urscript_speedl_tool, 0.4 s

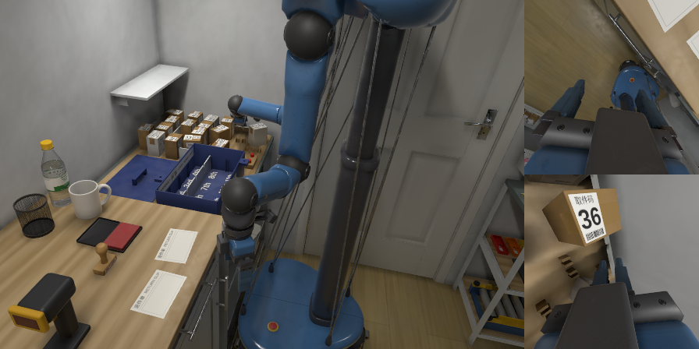R -42 737 1638, 14 68 72, 15 -73 67, 16. L -19 671 625, 0 100 0, -38 0 93, 94. Base. Camera 1639, 3 53 85, 100 -6 0

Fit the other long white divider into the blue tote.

speedl(in_tool([-0.004, -0.016, 0.026, -0.06, -0.04, 0.00]), a=5) # right
rq_move(212) # right
speedl(in_tool([0.000, 0.000, 0.000, 0.00, 0.00, 0.00]), a=5) # left
rq_move(0) # left
set_base([0.000, 0.000, 0.000])
